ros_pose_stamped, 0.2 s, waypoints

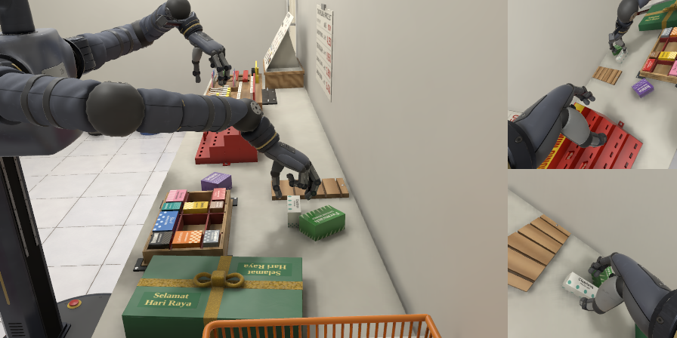R 680 -127 68, -1 0 -100, 100 -4 -1, 52, tips 15 13 125, 24 80 126, 7 80 126, -10 40 66, -22 39 60. L 461 229 271, 0 0 -100, -88 48 0, 71, tips 15 -4 124, 24 -90 126, 6 -90 125, -10 -40 66, -21 -40 60. Base. Camera 629 -1097 535, -4 92 -38, 100 2 -4
right_pose: {position: {x: 0.6805, y: -0.1272, z: 0.0684}, orientation: {x: -0.721, y: -0.693, z: 0.003, w: 0.003}}
right_gripper: {position: 0.0523}
right_thumb: {thumb_x: 0.0151, thumb_y: 0.0130, thumb_z: 0.1247}
right_index: {index_x: 0.0239, index_y: 0.0802, index_z: 0.1257}
right_middle: {middle_x: 0.0068, middle_y: 0.0805, middle_z: 0.1256}
right_ring: {ring_x: -0.0100, ring_y: 0.0401, ring_z: 0.0658}
right_little: {little_x: -0.0216, little_y: 0.0387, little_z: 0.0598}
left_pose: {position: {x: 0.4606, y: 0.2290, z: 0.2715}, orientation: {x: -0.509, y: 0.861, z: 0.001, w: 0.000}}
left_gripper: {position: 0.0705}
left_thumb: {thumb_x: 0.0152, thumb_y: -0.0041, thumb_z: 0.1241}
left_index: {index_x: 0.0237, index_y: -0.0895, index_z: 0.1255}
left_middle: {middle_x: 0.0060, middle_y: -0.0897, middle_z: 0.1254}
left_ring: {ring_x: -0.0098, ring_y: -0.0401, ring_z: 0.0658}
left_little: {little_x: -0.0210, little_y: -0.0395, little_z: 0.0595}
base: {forward: 0.0000, left: 0.0000, turn_left: 0.000}

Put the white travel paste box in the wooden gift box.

right_pose: {position: {x: 0.6813, y: -0.1283, z: 0.0661}, orientation: {x: -0.722, y: -0.692, z: 0.000, w: 0.000}}
right_gripper: {position: 0.0524}
right_thumb: {thumb_x: 0.0153, thumb_y: 0.0132, thumb_z: 0.1247}
right_index: {index_x: 0.0244, index_y: 0.0808, index_z: 0.1257}
right_middle: {middle_x: 0.0068, middle_y: 0.0803, middle_z: 0.1255}
right_ring: {ring_x: -0.0101, ring_y: 0.0400, ring_z: 0.0658}
right_little: {little_x: -0.0213, little_y: 0.0387, little_z: 0.0598}
left_pose: {position: {x: 0.4601, y: 0.2285, z: 0.2717}, orientation: {x: -0.509, y: 0.861, z: 0.001, w: 0.000}}
left_gripper: {position: 0.0707}
left_thumb: {thumb_x: 0.0153, thumb_y: -0.0039, thumb_z: 0.1241}
left_index: {index_x: 0.0237, index_y: -0.0897, index_z: 0.1255}
left_middle: {middle_x: 0.0059, middle_y: -0.0899, middle_z: 0.1254}
left_ring: {ring_x: -0.0098, ring_y: -0.0403, ring_z: 0.0654}
left_little: {little_x: -0.0207, little_y: -0.0394, little_z: 0.0589}
base: {forward: 0.0001, left: 0.0000, turn_left: 0.000}
